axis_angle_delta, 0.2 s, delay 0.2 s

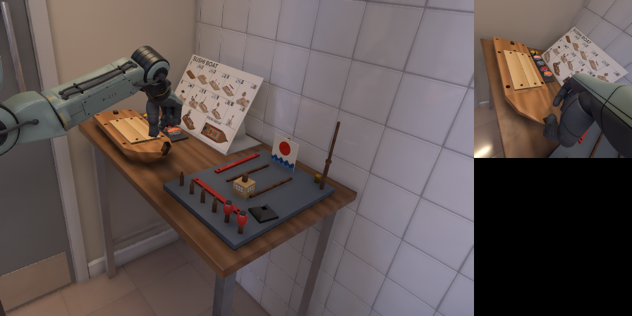R 385 246 972, -4 6 -100, 56 83 2, 10, tips 22 36 129, 23 77 130, 8 52 89, -13 49 80. Base. Camera 230 -644 1372, 38 80 -46, 92 -37 10

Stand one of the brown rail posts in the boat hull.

position: 3.2 -8.6 -0.8; rotation: -0.15 -0.15 0.98 12.4; gripper: 1.0; thumb: 0.0 0.0 0.0; index: 0.0 0.0 0.0; middle: -0.1 0.0 -0.1; ring: 0.0 0.0 0.0
base: 0.0 0.0 0.0
